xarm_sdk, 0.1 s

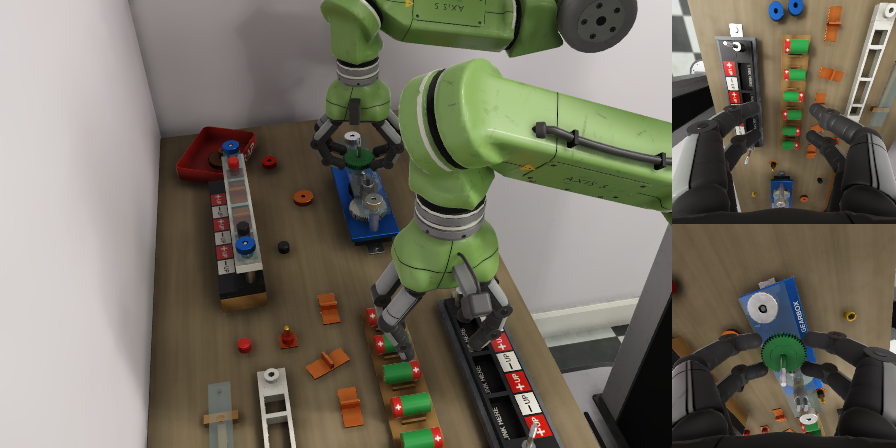R 425 -242 69, 0 0 -100, -95 30 0, 39, tips 18 -29 130, 18 27 130, -18 26 130, -18 -26 130. L 426 165 150, 0 0 -100, 100 0 0, 55, tips 18 36 146, 18 -36 146, -18 -36 147, -18 36 146. Base. Camera 587 585 683, -11 -74 -66, -98 17 -3
right.set_servo_cartesian([424.9, -242.4, 69.0, 179.9, 0.1, -107.5])
right.set_gripper_position(266)
right.move_thumb(18.4, -28.6, 129.7)
right.move_index(18.4, 26.8, 130.0)
right.move_middle(-18.4, 25.8, 130.1)
right.move_ring(-18.4, -25.9, 130.1)
left.set_servo_cartesian([426.2, 164.9, 150.4, -179.9, -0.1, 89.9])
left.set_gripper_position(374)
left.move_thumb(18.4, 35.7, 146.3)
left.move_index(18.4, -35.7, 146.5)
left.move_middle(-18.4, -35.6, 146.5)
left.move_ring(-18.4, 35.7, 146.5)
base.move(0.0, 0.0, 0.0)

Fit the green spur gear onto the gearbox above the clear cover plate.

right.set_servo_cartesian([424.9, -242.1, 69.0, 179.8, 0.1, -107.5])
right.set_gripper_position(287)
right.move_thumb(18.4, -30.3, 129.7)
right.move_index(18.4, 29.3, 129.9)
right.move_middle(-18.4, 32.7, 130.1)
right.move_ring(-18.4, -30.2, 130.1)
left.set_servo_cartesian([426.2, 164.9, 150.4, -179.9, 0.0, 89.9])
left.set_gripper_position(377)
left.move_thumb(18.4, 35.4, 146.3)
left.move_middle(-18.4, -36.0, 146.5)
base.move(0.0, -0.1, 0.0)
